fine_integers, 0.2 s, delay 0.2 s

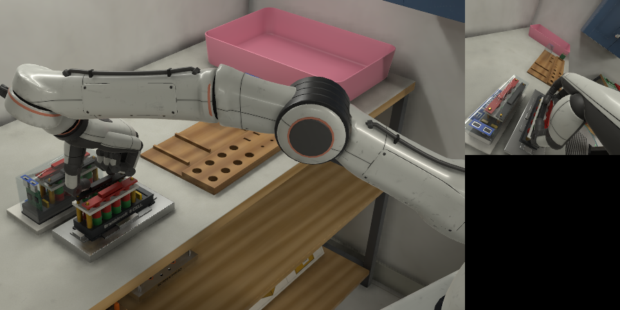R 645 417 876, 10 2 -99, 30 -95 1, 26, tips 24 33 155, 24 97 157, 9 64 89, -14 61 79, -31 59 72. Camera -343 787 1604, 70 -47 -54, -54 -84 4
64515,41716,87591,-30966,-4730,-1624,2633,2361,3298,15484,2370,9720,15655,923,6402,8906,-1413,6142,7949,-3117,5946,7208

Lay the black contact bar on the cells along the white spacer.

64513,41743,87231,-30963,-4728,-1627,1127,2404,3938,15267,2465,9065,15441,928,6326,8980,-1432,6181,7918,-3043,5898,7246
